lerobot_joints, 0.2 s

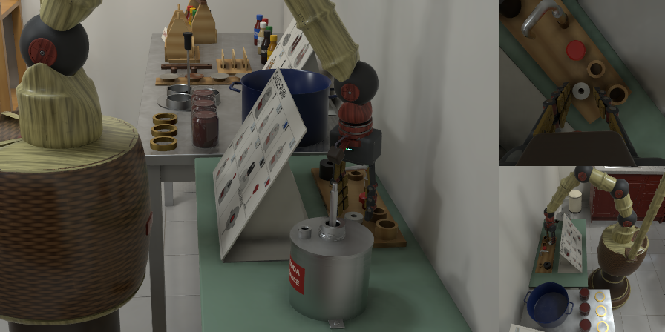R joints 5 25 35 86 18 31 -80, 626 -5 852, 7 15 -99, 87 -50 -1, 48. Torso joints 242. Camera 462 -1364 1510, -4 92 -39, 100 4 1
{"j1.pos": 4.8, "j2.pos": 25.2, "j3.pos": 34.9, "j4.pos": 86.4, "j5.pos": 18.0, "j6.pos": 31.0, "j7.pos": -80.2, "grip.pos": 36, "t1.pos": 241.9}

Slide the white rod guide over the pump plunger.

{"j1.pos": 4.8, "j2.pos": 25.7, "j3.pos": 35.3, "j4.pos": 86.2, "j5.pos": 18.5, "j6.pos": 30.1, "j7.pos": -80.7, "grip.pos": 36, "t1.pos": 241.9}
